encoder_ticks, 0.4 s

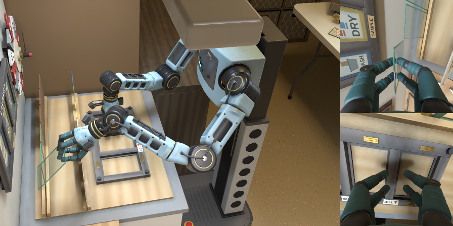R joints 28 -9 -22 85 1 -113 106, 491 -68 66, 3 -3 -100, 15 -99 3, 29, tips 19 -23 131, 19 23 131, -19 22 131, -19 -23 131. L joints 46 36 -33 93 28 -67 30, 689 262 253, 81 0 -59, -59 0 -81, 0, tips 19 7 129, 19 -8 129, -19 -7 129, -19 8 129. Torso joints 708. Base. Camera 628 1214 1233, -22 -72 -65, -97 24 6
2365,1950,1793,3016,2060,764,3250,29,19,-23,131,19,23,131,-19,22,131,-19,-23,131,2574,2460,1678,3104,2361,1284,2387,0,19,7,129,19,-8,129,-19,-7,129,-19,8,129,708,0,0,2048

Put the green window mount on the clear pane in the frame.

2413,2015,1759,3038,2107,760,3058,30,19,-23,131,19,24,131,-19,24,131,-19,-23,131,2473,2510,1697,3406,2269,1164,2528,0,19,4,128,19,-3,127,-19,0,127,-19,0,126,708,0,0,2048
